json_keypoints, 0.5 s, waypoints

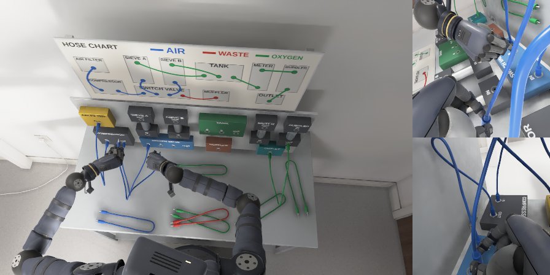R 583 86 128, 68 -8 -73, 12 99 0, 1, tips 15 35 124, 16 59 126, 7 45 62, -10 43 55, -22 42 50. L 593 240 252, 95 -14 -28, 15 99 0, 1, tips 15 -35 124, 16 -57 125, 7 -45 62, -10 -43 56, -22 -42 51. Base. Camera 69 -112 1442, 42 -2 -91, -5 -100 -1
{"right": {"points": [501.6, 96.0, 215.9, 581.4, 75.3, 128.1, 583.9, 96.4, 128.0], "thumb": [15.4, 35.5, 123.8], "index": [16.1, 58.7, 125.9], "middle": [6.7, 44.9, 62.1], "ring": [-9.9, 43.0, 55.2], "little": [-22.0, 41.9, 50.3]}, "left": {"points": [478.7, 257.5, 285.9, 594.2, 250.8, 252.3, 591.1, 229.9, 252.3], "thumb": [15.3, -34.9, 123.9], "index": [16.2, -57.0, 125.3], "middle": [6.6, -45.0, 62.4], "ring": [-10.5, -42.6, 55.7], "little": [-22.1, -41.8, 51.0]}, "base": [0.0, 0.0, 0.000]}

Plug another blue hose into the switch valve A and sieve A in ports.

{"right": {"points": [528.6, 93.8, 183.3, 612.5, 76.2, 98.6, 614.2, 96.4, 98.6], "thumb": [16.3, 49.1, 119.0], "index": [17.9, 43.5, 120.9], "middle": [6.6, 44.9, 62.0], "ring": [-10.0, 43.1, 55.6], "little": [-21.5, 41.6, 50.7]}, "left": {"points": [478.9, 257.6, 285.9, 594.3, 250.3, 252.2, 591.3, 230.5, 252.3], "thumb": [18.5, -63.5, 111.6], "index": [22.0, -28.1, 110.2], "middle": [6.6, -45.0, 62.2], "ring": [-10.6, -42.8, 55.3], "little": [-21.7, -41.8, 51.2]}}
